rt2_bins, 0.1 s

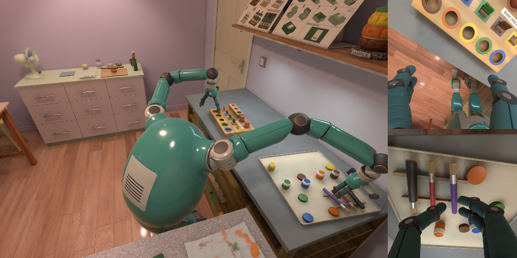R 394 -658 72, 12 20 -97, -89 45 -1, 21, tips 0 -20 145, 12 19 147, -12 19 146. L 494 163 149, 0 0 -100, 0 -100 0, 126, tips 0 75 145, 12 -74 147, -12 -74 147. Base. Camera -469 -565 796, 61 55 -56, 68 -74 1

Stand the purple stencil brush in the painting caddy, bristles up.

0 128 128 128 128 128 128 213 128 128 128 128 128 128 128 128 128 128 128 128 128 128 128 0 128 128 128 128 128 128 128 128 128 128 128 128
